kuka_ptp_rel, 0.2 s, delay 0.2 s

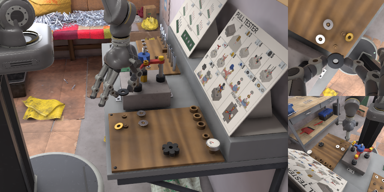R joints -13 27 -48 133 25 39 87, 391 -191 124, -1 -1 -100, -94 -35 1, 37, tips 0 -32 176, 30 102 173, 0 28 178, -30 102 173. Torso joints 777. Camera 220 -1124 716, 22 81 -55, 97 -26 0

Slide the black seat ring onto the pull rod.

PTP_REL {A1 -7.85, A2 -4.93, A3 -4.17, A4 -2.38, A5 -8.81, A6 5.71, A7 4.62}
GRIP(22.3)
SET_ring({ring_x 0.0, ring_y -0.9, ring_z 0.5})
